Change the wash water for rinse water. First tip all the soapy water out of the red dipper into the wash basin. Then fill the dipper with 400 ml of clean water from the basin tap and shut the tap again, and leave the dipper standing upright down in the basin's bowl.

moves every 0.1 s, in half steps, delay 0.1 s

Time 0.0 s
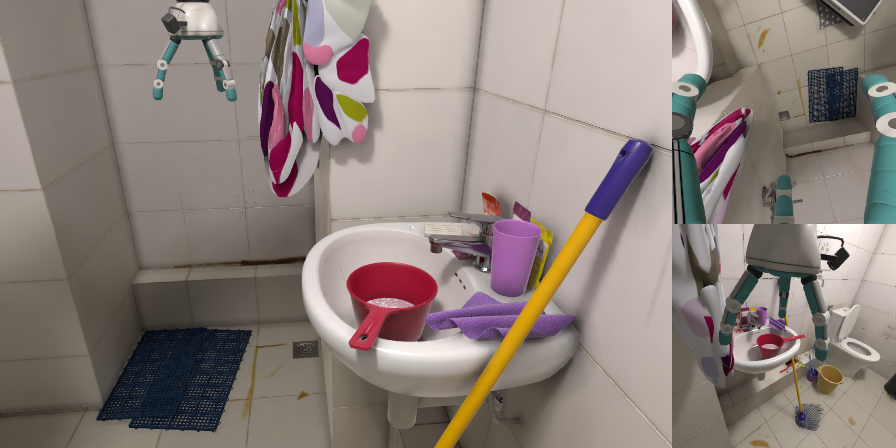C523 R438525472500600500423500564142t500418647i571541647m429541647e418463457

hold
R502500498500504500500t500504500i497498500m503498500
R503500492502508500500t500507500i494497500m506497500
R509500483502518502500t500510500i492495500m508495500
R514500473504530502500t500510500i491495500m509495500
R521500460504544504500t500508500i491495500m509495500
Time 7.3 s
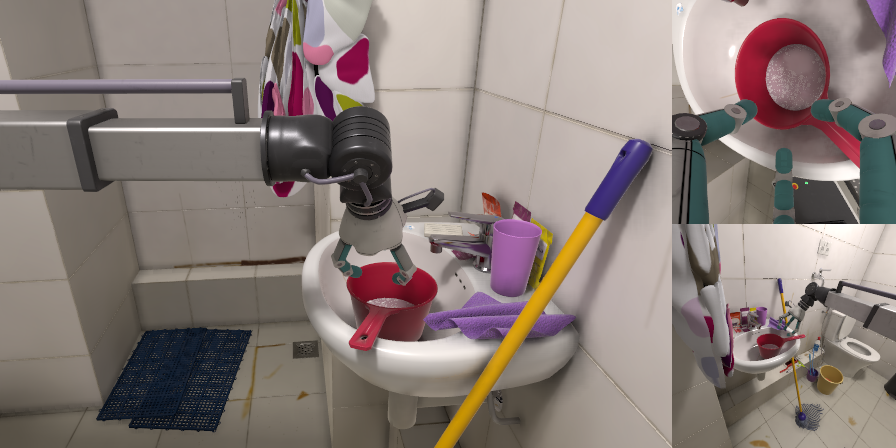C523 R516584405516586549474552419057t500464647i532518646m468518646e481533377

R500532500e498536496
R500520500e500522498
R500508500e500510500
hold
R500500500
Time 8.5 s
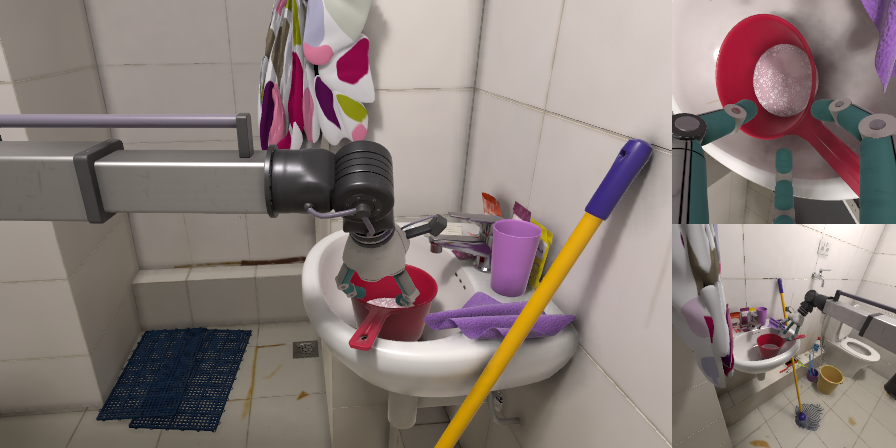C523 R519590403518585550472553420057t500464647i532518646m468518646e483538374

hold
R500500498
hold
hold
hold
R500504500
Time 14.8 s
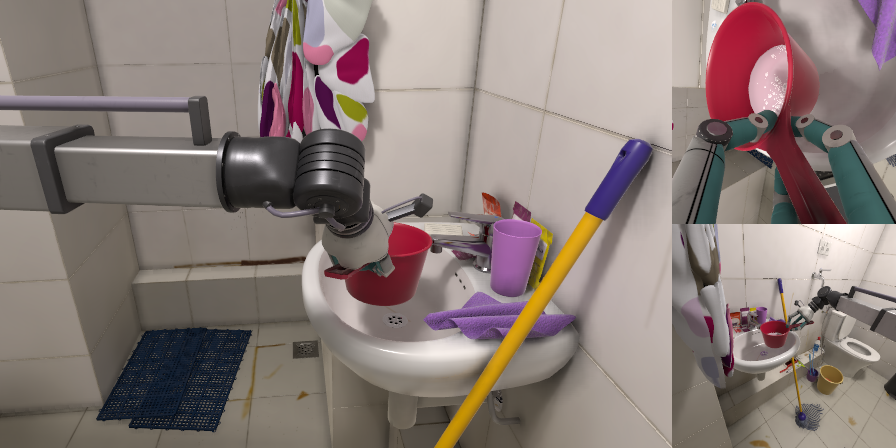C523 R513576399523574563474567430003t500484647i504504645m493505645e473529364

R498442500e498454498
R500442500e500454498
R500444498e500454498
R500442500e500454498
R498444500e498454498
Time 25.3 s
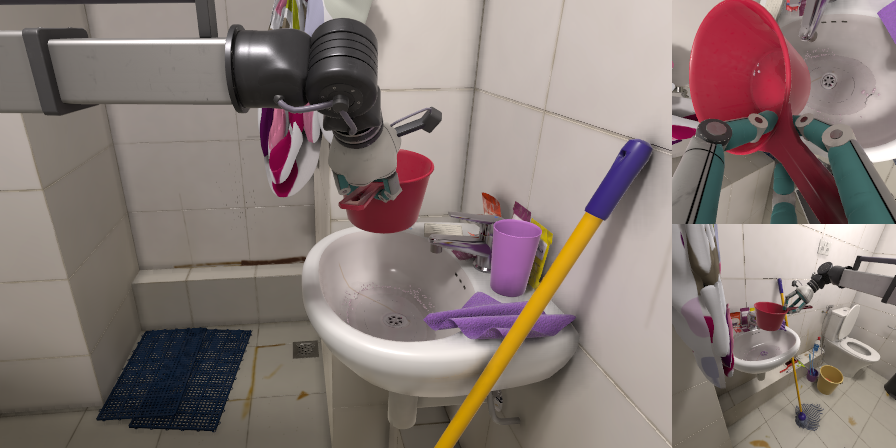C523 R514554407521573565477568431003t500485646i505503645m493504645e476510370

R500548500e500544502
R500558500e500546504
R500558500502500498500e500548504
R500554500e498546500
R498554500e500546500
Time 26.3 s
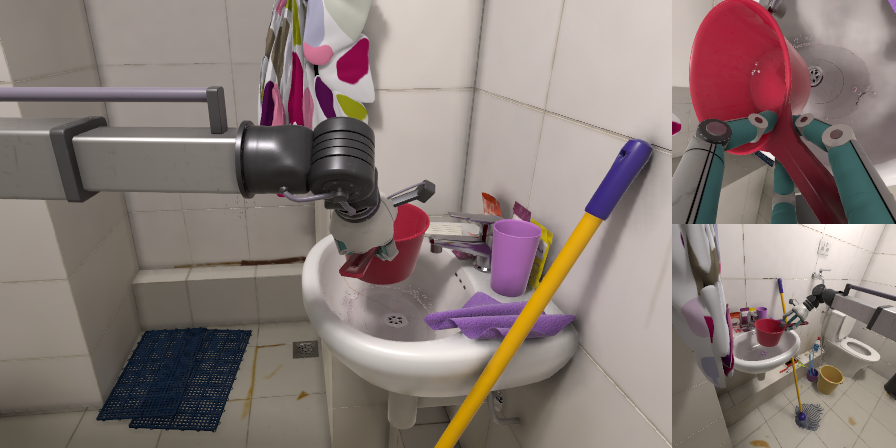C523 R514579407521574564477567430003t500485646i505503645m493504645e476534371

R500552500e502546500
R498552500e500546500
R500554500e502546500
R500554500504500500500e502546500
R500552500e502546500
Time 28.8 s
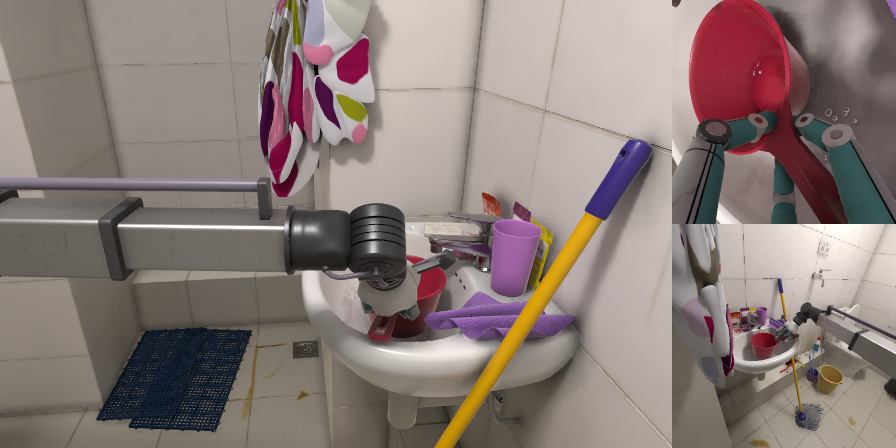C523 R524604409520577560477564426003t500485646i505503645m493504645e486556374

Rt500504498i495497497m505497497
Rt500501500i499500500m501500500
Rt500499500i501500500m499500500
Ri501500500m499500500
Rt500499499i501500499m499500499
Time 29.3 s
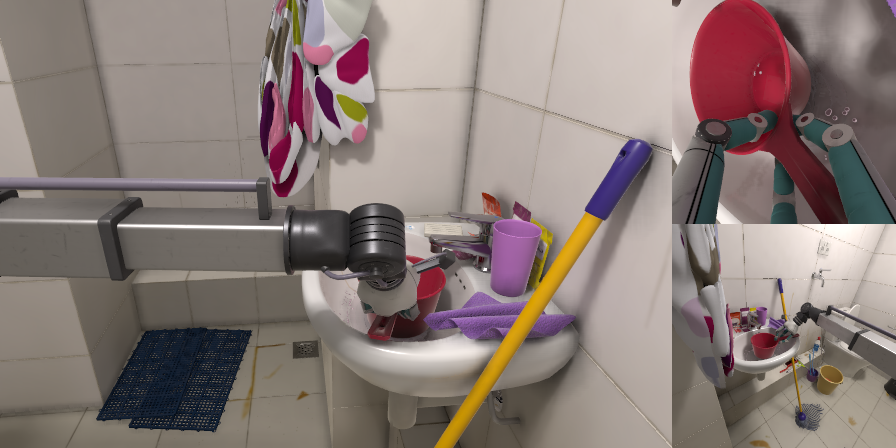C523 R524604409520577560477564426005t500484646i506503646m492505645e486556374

Rt500499500i501501500m499501500
Rt500495500i503503500m497502500
Rt500492501i510506501m491505501
Rt500489500i515508501m488507501
Rt500489500i516509501m487508501
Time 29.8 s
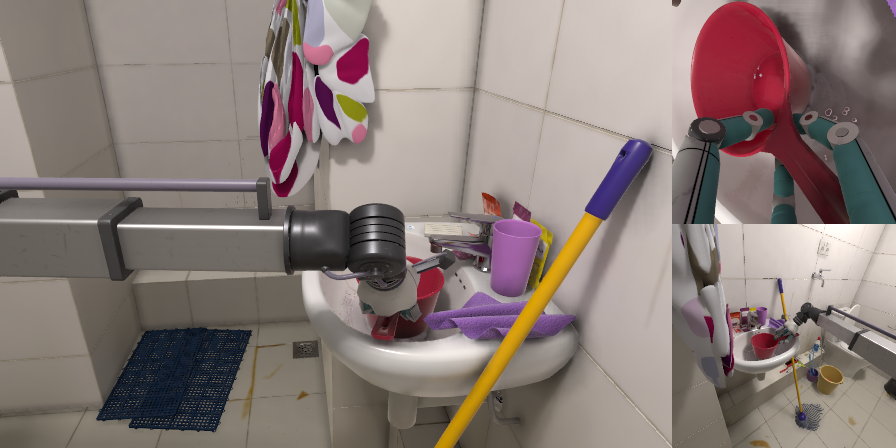C523 R524604409520577560477564426019t500477647i512507646m486508645e486556374

Rt500489500i514508501m488507501
Rt500489500i512507500m488507500
Rt500489500i511506500m489506500
Rt500492500i508505500m491505500
Rt500496500
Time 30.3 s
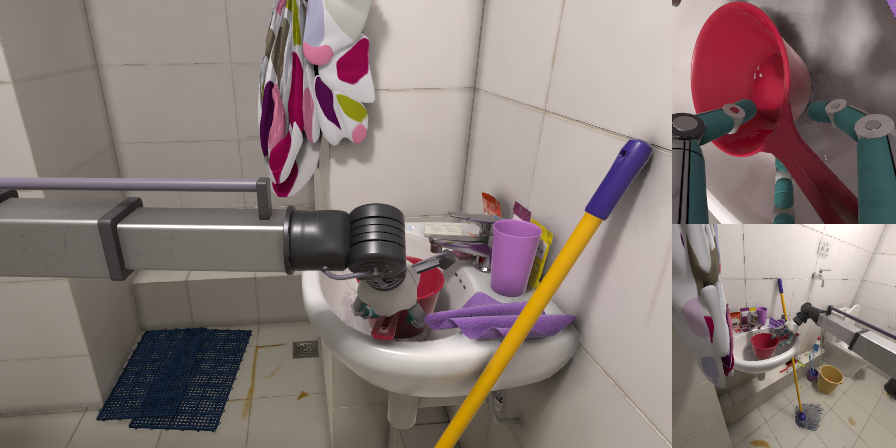C523 R524604409520577560477564426060t500460646i532518647m468518646e486556374

Rt500500501
Rt500502500
hold
hold
R500498500
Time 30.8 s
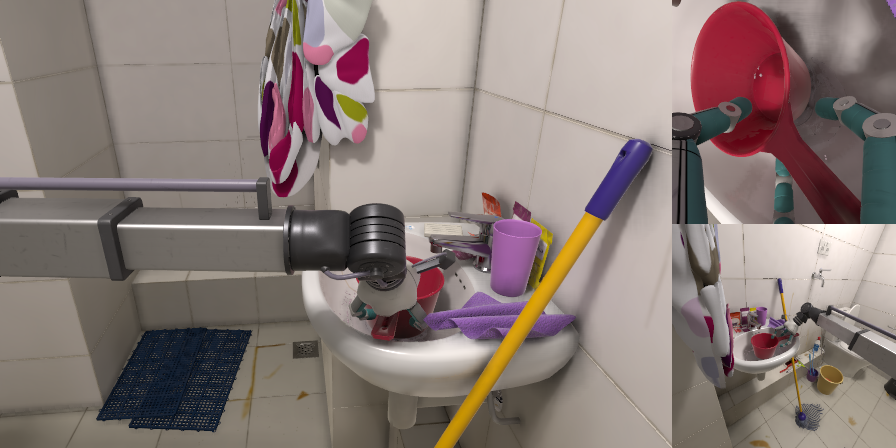C523 R524604409520577560477564426065t500459647i535520647m465520646e486556374

R500490500e502488502
R500476500e502474502
R500460500e500462500
R500450500e500456498
R500442500e500452496
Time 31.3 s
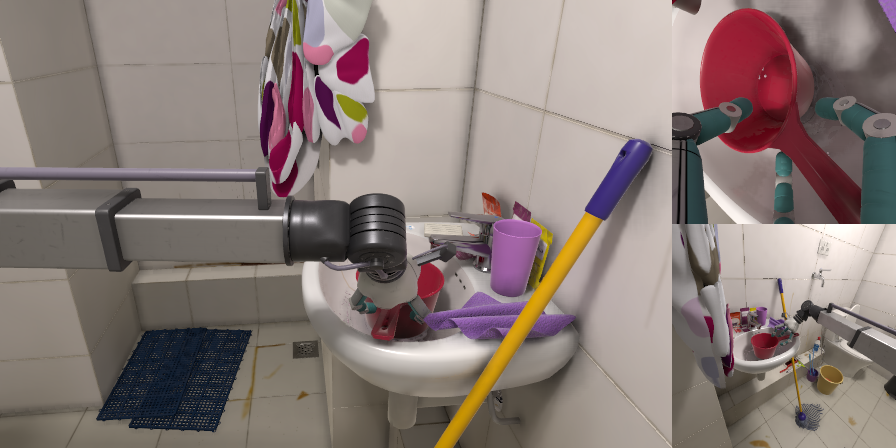C523 R524598409520577560477564427065t500459646i535520647m464520646e486550374

R500442500e500452496
R500444500e500454498
R500444500496500502500e500454498
R500446500e500454500
R500444500e500454500
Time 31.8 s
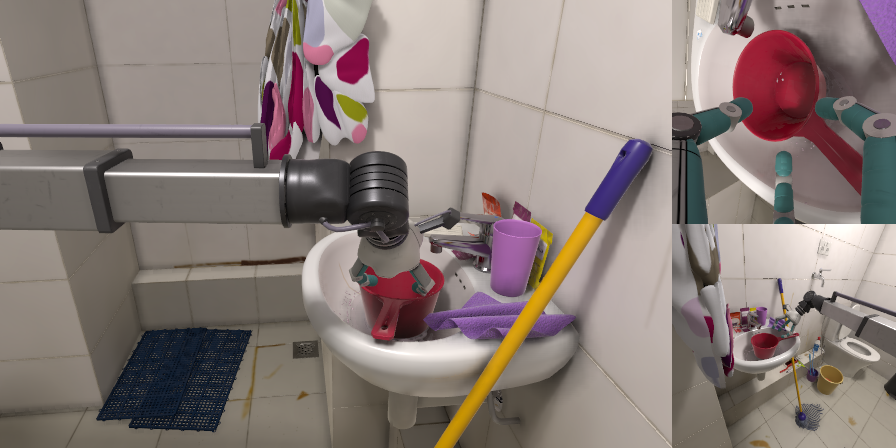C523 R524585409520576562477565428065t500459646i535520647m464520646e486537373

R500446502e498454500
R500444500e498454500
R500446500e498454500
R498446500e498454498
R498446500e498454500
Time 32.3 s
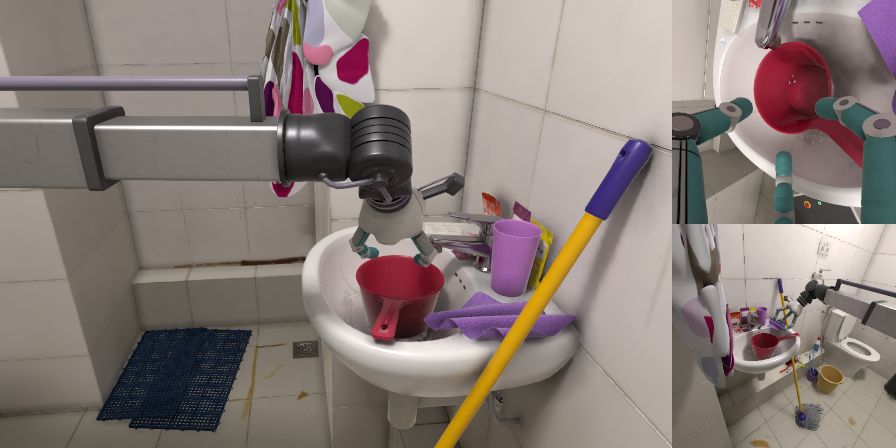C523 R524573409520576561477565427065t500459646i535520647m464520646e486524373

R500452500e500454502
R500462500e503458506
R500478502e502474504
hold
hold
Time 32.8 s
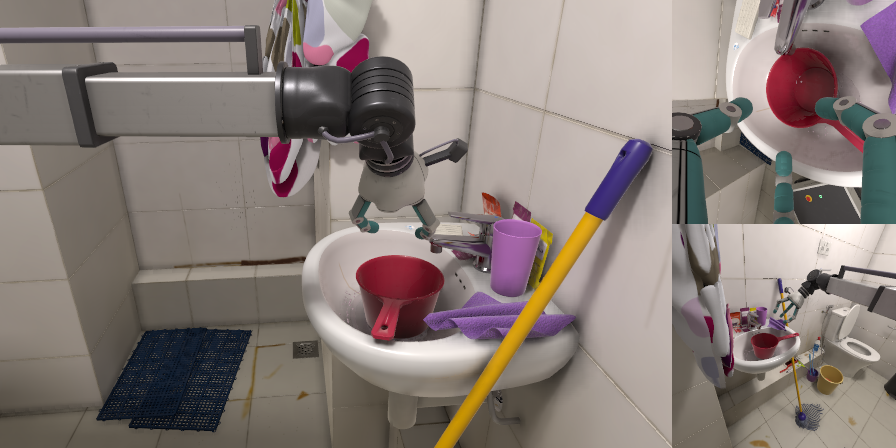C523 R524564409520577560476563426065t500459646i535520647m464520646e486516374

hold
hold
R502502502498498498500t500502500i499499500m501499500
R505506506493496495500t500505500i496497500m504498500
R509512513487492489500
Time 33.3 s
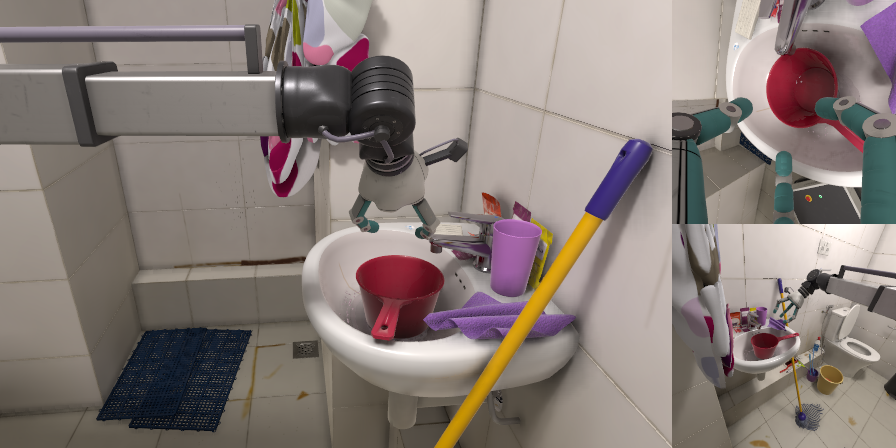C523 R524564409520578559477563425064t500460647i535520647m465520646e487516375

R514516521481490486500t500505500i496498500m504498500
R521520528474484480500t500502500i497498500
R525522530468480477500t500510497i487493496m512493496
R525520532466478475500t500501500i499500500m502499500
R527516532466478475500
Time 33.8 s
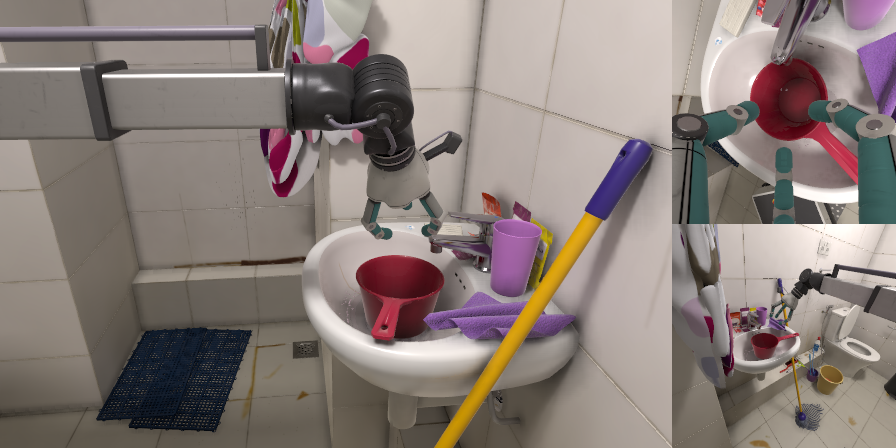C523 R529569415526586545497547412043t500470645i525514645m474515645e488516389

R527512532466476475500
R529508530464474473500
R529504528464474473500t500499500
R529498528466474475500
R533496527466474477500
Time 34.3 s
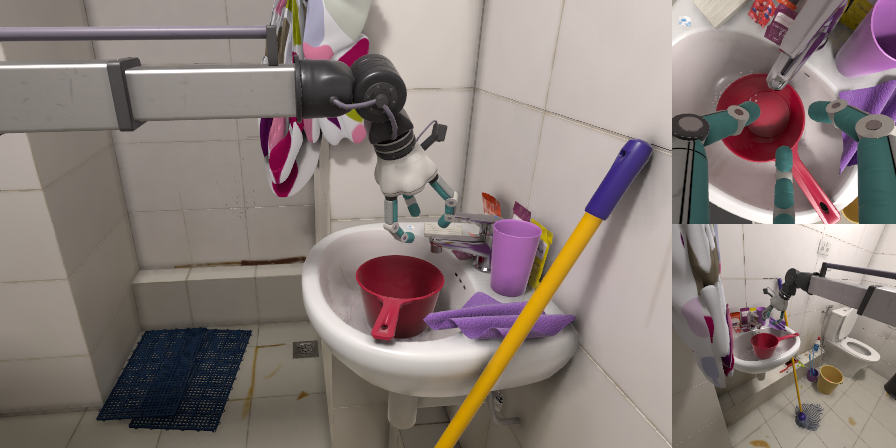C523 R536571422538589524525515404051t500466646i529517646m471517646e488516406

R536492525466474477500
R540490527466474477500
R542486524468474479500
R546488520472478482500
R548488516481484486500
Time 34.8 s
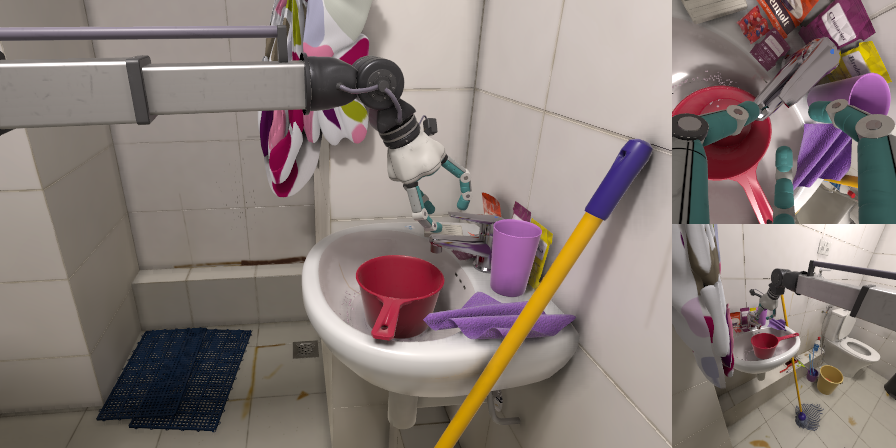C523 R547569428552585509546481414051t500466646i529517646m471517646e491516419

R539492511489490491500
R525496506
R512500501
R504500500500500500500
R500500500
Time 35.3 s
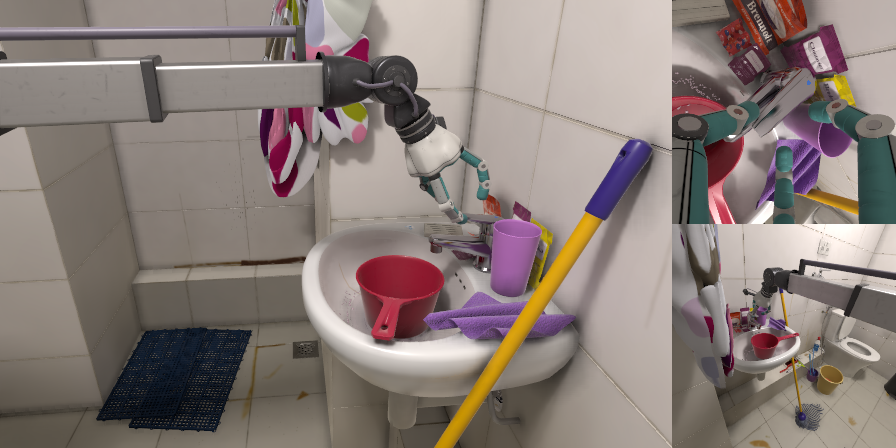C523 R554567430556583506550472418051t500466646i529517646m471517646e495516421

hold
hold
R506500503
R512500505
R512500505
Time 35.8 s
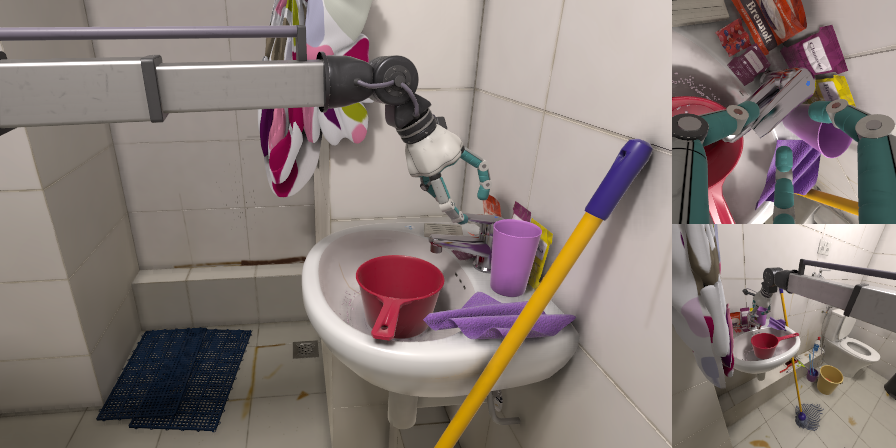C523 R555567430556583506550472418051t500466646i529517646m471517646e496516422

hold
hold
hold
R500504500
R500518500e500518500
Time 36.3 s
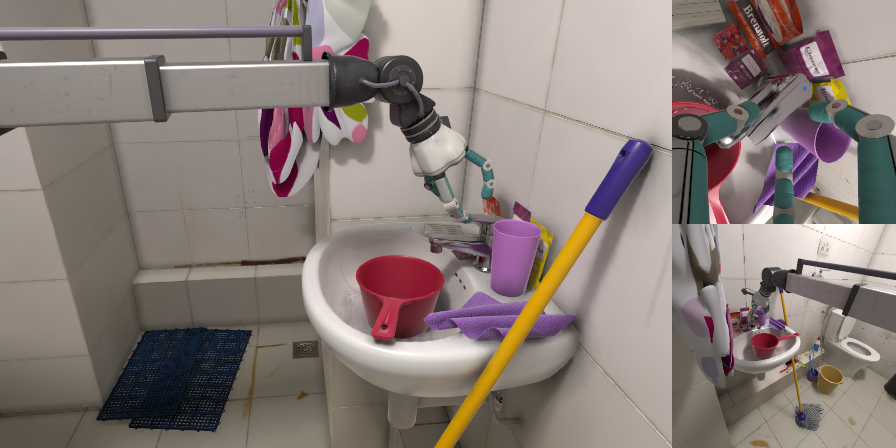C523 R556567430556583506550472418051t500466646i529517646m471517646e497516422

R500534500e500534500
R500546500e500544502
R500542500e500542500
R500530500e500530500
hold
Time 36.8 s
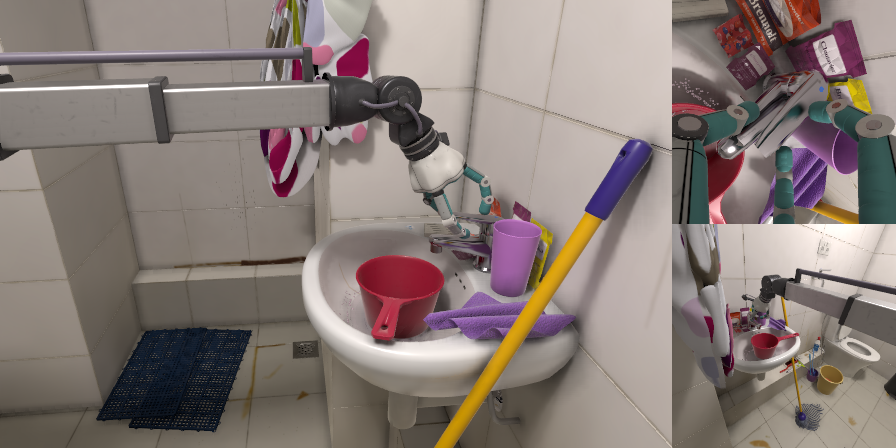C523 R556576431556583506550472418052t500466646i530518646m471517646e497526422

hold
Ri496497500
Ri495497500
hold
Rt500517500i502501500m510494501
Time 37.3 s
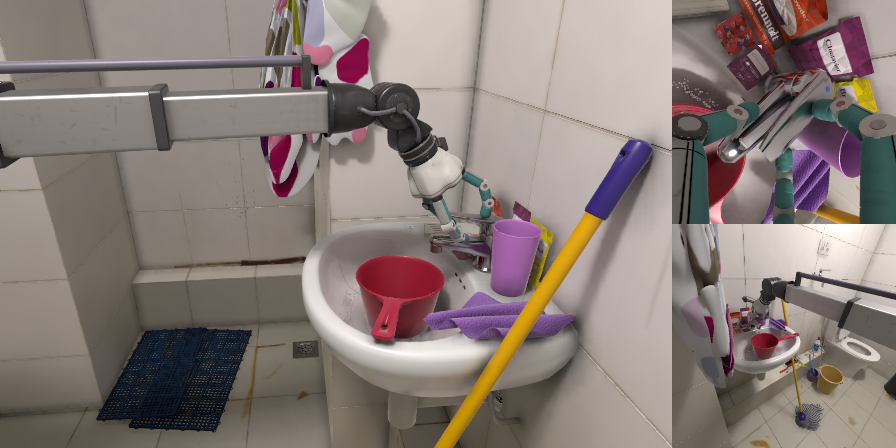C523 R556576430556582506550472418054t500466646i532519647m471517646e497526422

Rt500514502i498498499m509495502
Rt500515501i496497499m509495502
Rt500510499i494496499m511494499
Ri492495499m511494498
Rt500504499i491494499
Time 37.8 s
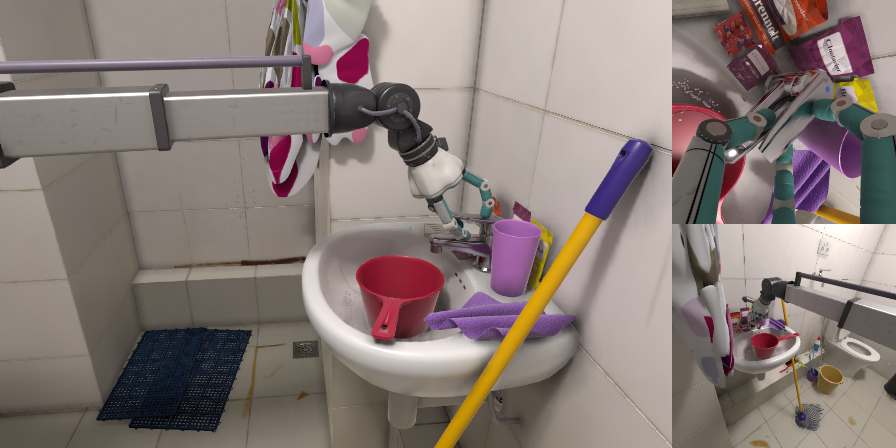C523 R556576430556583506550472418031t500486647i533519646m484510648e497526422

Ri489494499
Ri488493499
Ri488493498
Rt500501500i487492497
Ri487492496
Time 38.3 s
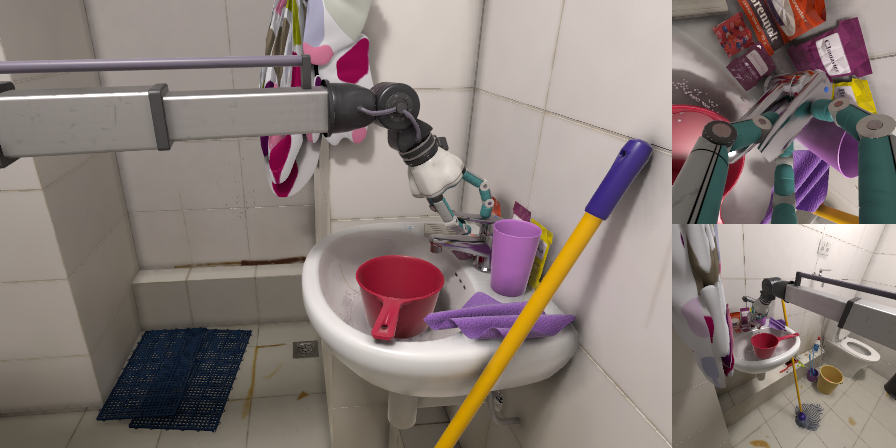C523 R556576430557582506550472418024t500488647i532518647m490506646e497526422

Rt500502500i487492495
hold
R498502500i488493495
R498490500t500502499e502484502
R498474500e502468502
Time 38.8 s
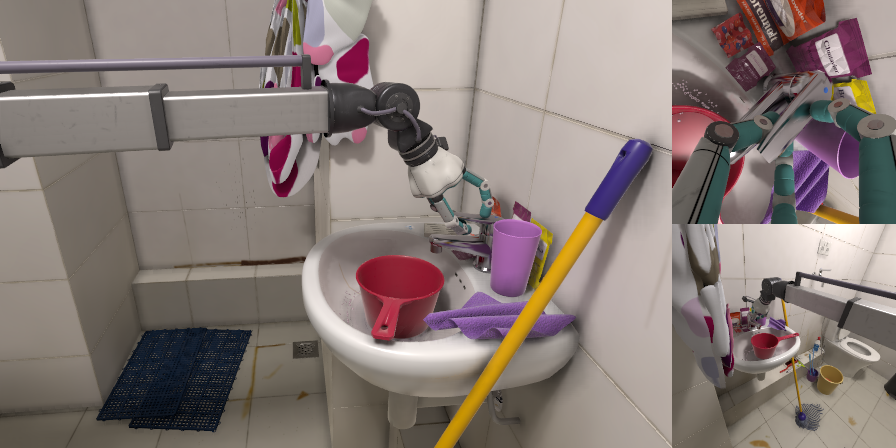C523 R556576431557582506550472418022t500488647i529517646m490506646e497525422

R500460498t500500499i504502502e504458500
R500460496t500502498i510506504e502460498
R500472498t500503497i509505503e502472498
R500506500t500506496e500506500
Rt500506497
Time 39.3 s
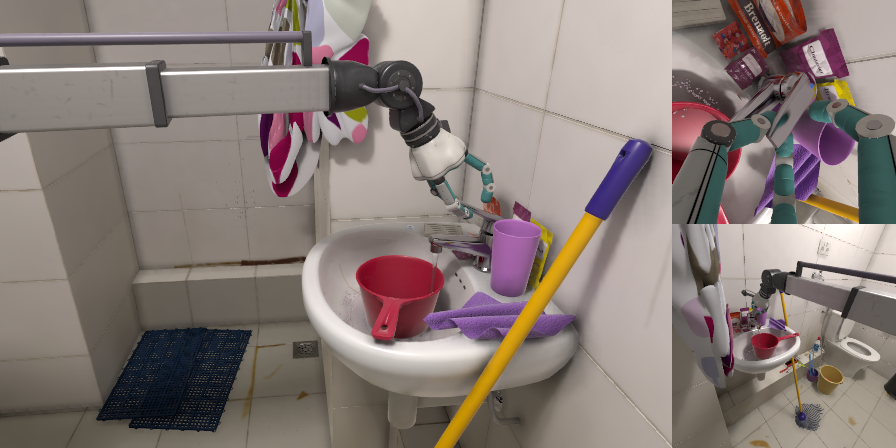C523 R556568431556583506550472418024t500487646i531518647m490506646e497518422

Rt500506498
Rt500500502
Rt500496503
hold
R500504500
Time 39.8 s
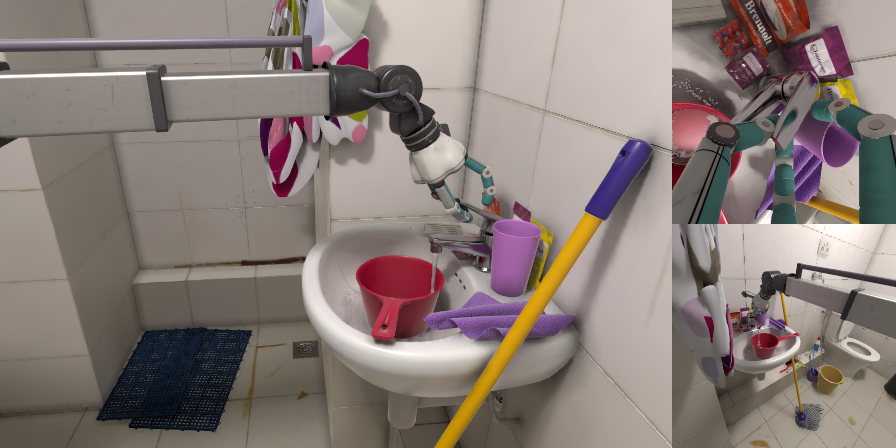C523 R556570430556583506550472418022t500490646i531518647m490506646e497519422

R500516500e498518500
R500532500e498532500
R500540500e498540502
R500534500i499499500e498534502
R500520500i494496499e500520502
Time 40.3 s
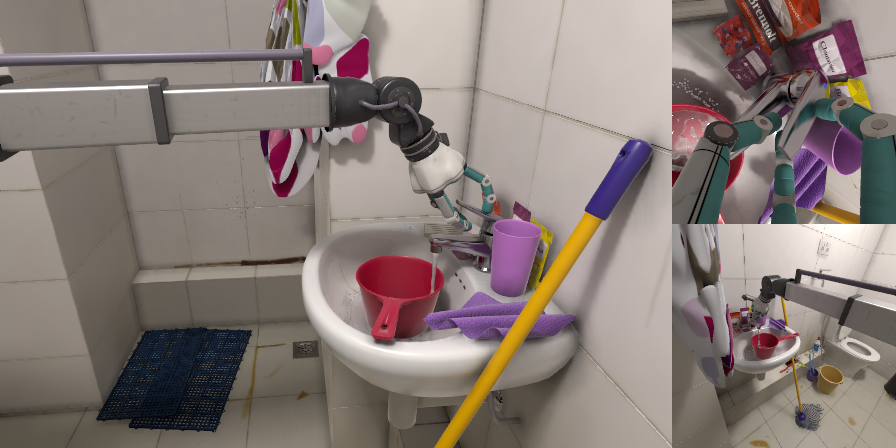C523 R556576430556583506550472418026t500489647i535520647m490506646e497526422

Ri488493499e502506502
Ri484491498
Ri483491497
R500506502i482490496
Ri481490495
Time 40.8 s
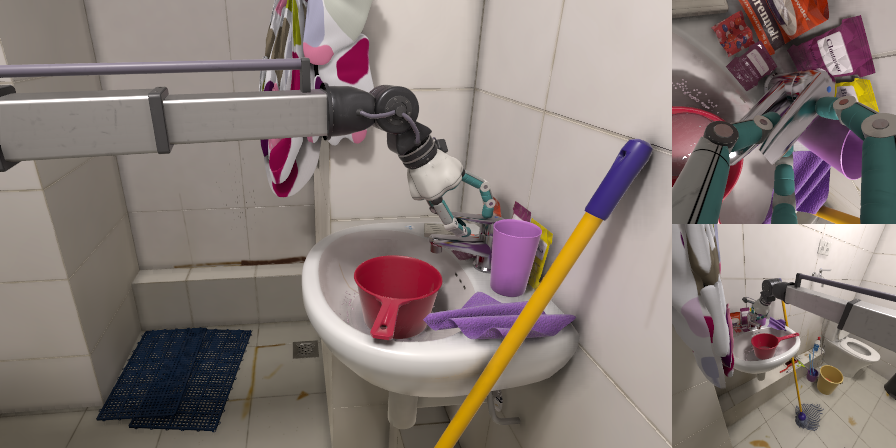C523 R556577430557582506550471418026t500489647i535520647m490506646e496527422

Ri481489494
Ri481488494
hold
R498498500i481488494e504492500
R498484500i482487494e504478500
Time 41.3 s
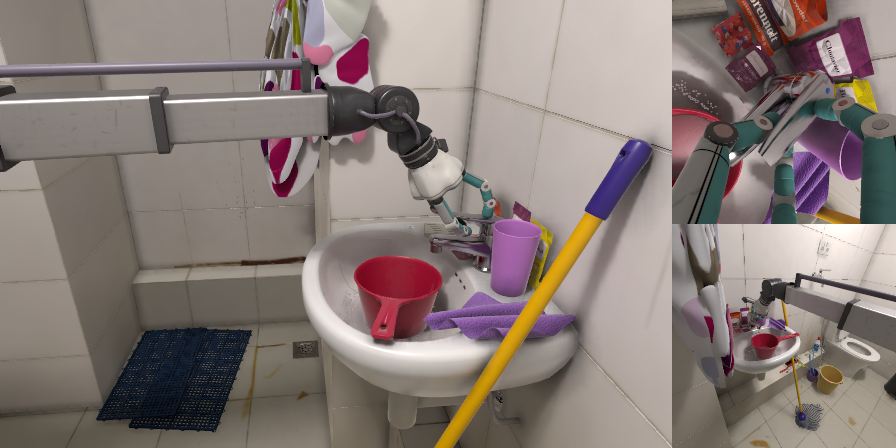C523 R556577431557582506550471418025t500489647i534520647m490506646e496527422

R498468500i483488494e502462500
R498462498i488491496e502458500
R500466498t500504498i501501502e502466500
Rt500506496i510507505
Rt500508495i512509504
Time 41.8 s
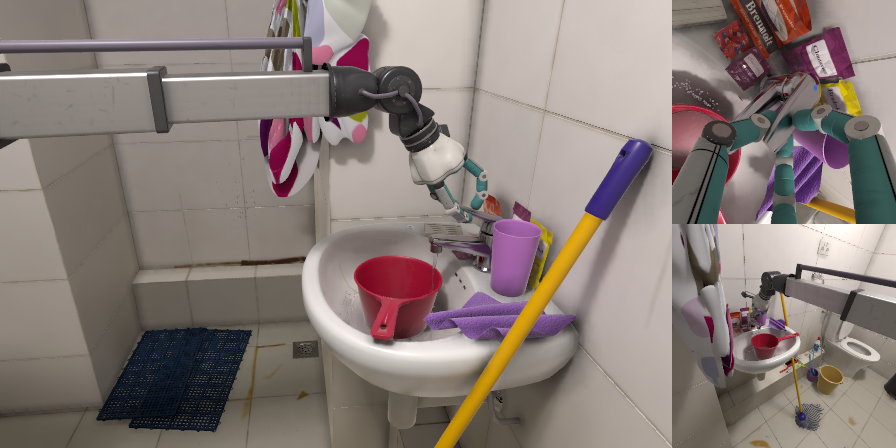C523 R556570431556583506550472418015t500486648i519509643m490506646e497518422

Ri510507502
Rt500503499i506504501
Rt500501501
Rt500497502i498499500m498501500
R498500498t500485501i489494500m491505500
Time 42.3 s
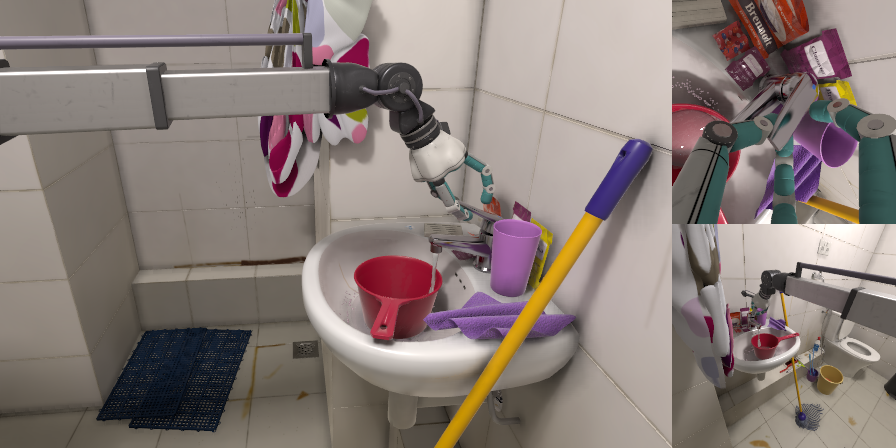C523 R556570431556583506550472418022t500490646i531517646m490506646e497519422

R496500498t500480500i492496500m488507500
R492500499t500483499i498499500m487507500
R488500499t500489500i505503500m488506500
R486500499t500492500i508505500m489506500
R486500499t500491500i510506500m490506500
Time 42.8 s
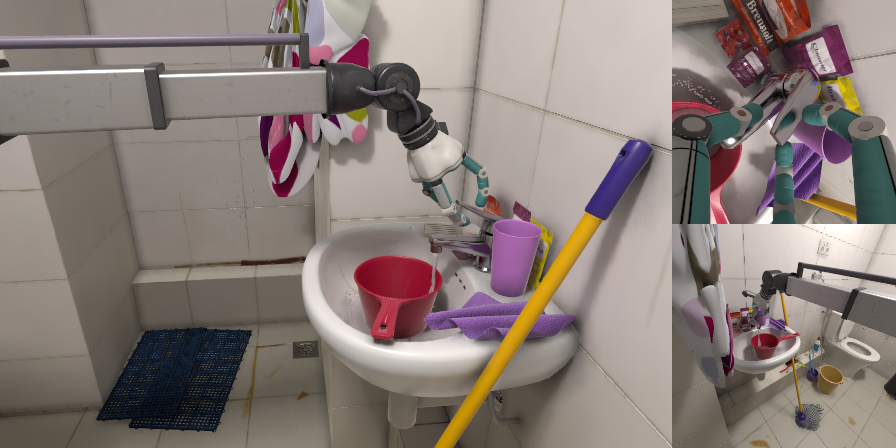C523 R554570430556583506550472418046t500467646i526515647m474515646e495519422

R486500499t500490500i510506500m490506500
R486500499t500490500i510506500m490506500
R486500499t500489500i510506500m490506500
R486500499t500489500i510506500m490506500
R486500497t500489500i510506500m490506500
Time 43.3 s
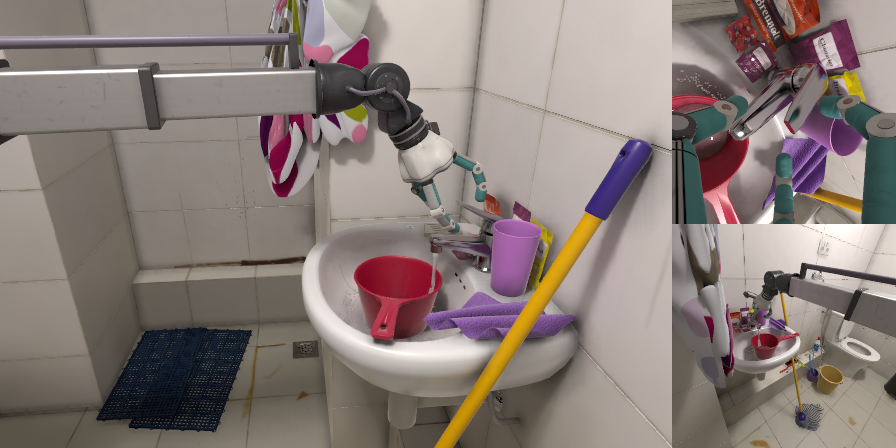C523 R551570430556583506550472418079t500452646i541524647m459524646e491519421

R486500497t500489500i510506500m490506500
R486500499t500491500i509505500m491505500
R486500499
R488500499
R490500499
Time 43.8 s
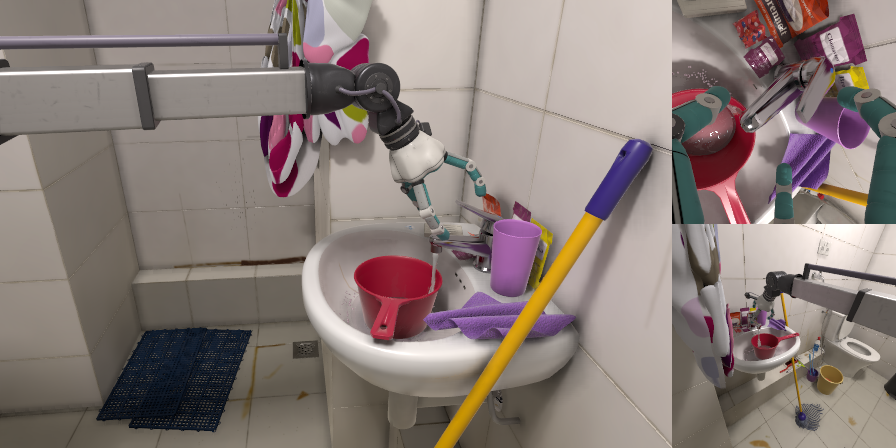C523 R547570430556583506550472418108t500438646i554531647m446531647e488519421

R492500499
R492500499
R492500499
R494500499
R496500500
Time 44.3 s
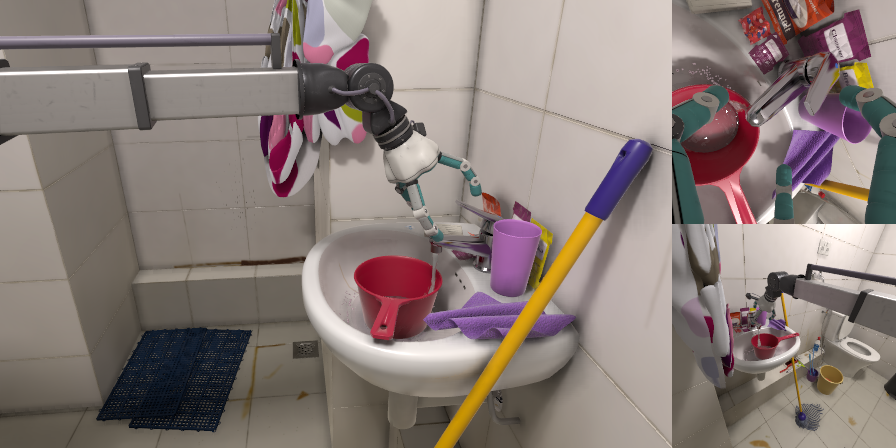C523 R545570429556583506550472418109t500437646i554532647m446531647e486519421

R498500500
R498500500
hold
hold
hold
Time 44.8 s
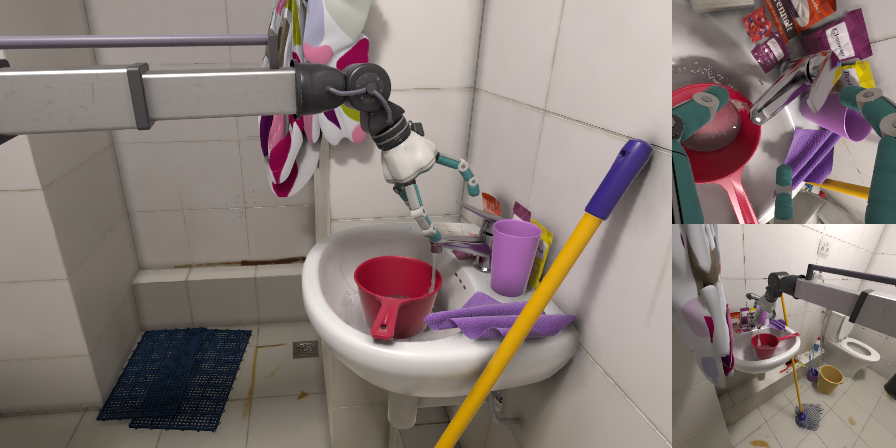C523 R544570429556583506550472418109t500437646i554532647m446531647e485519421

hold
hold
hold
hold
hold
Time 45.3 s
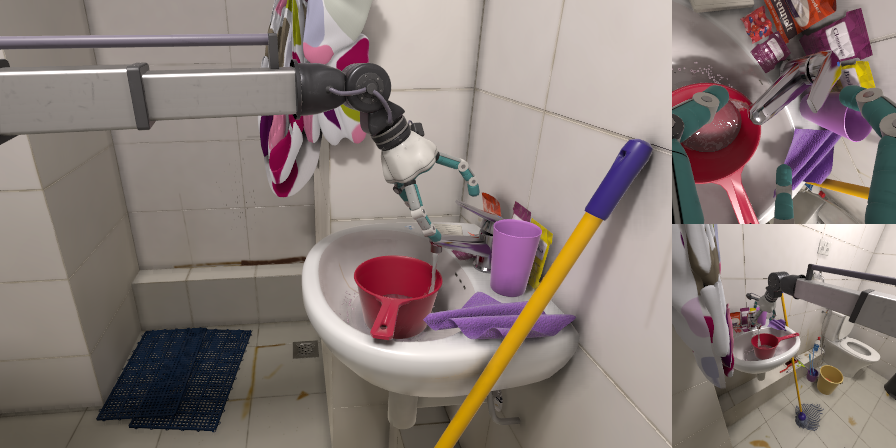C523 R544570429556583506550472418109t500437646i554532647m446531647e485519421

hold
hold
hold
hold
hold
